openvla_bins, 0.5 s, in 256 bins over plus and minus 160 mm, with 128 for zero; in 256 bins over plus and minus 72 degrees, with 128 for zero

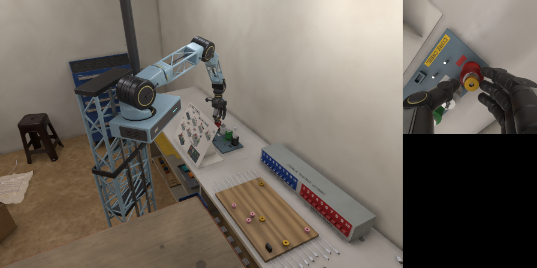R 127 -122 2154, 2 85 53, 43 -48 77, 38, tips 0 -32 176, 30 29 178, 0 29 178, -30 29 178. Base. Camera 1156, -2 -85 -53

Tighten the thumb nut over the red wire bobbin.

128 127 130 127 50 81 63 128 128 128 128 128 128 128 128 128 128 128 128 128 128 128
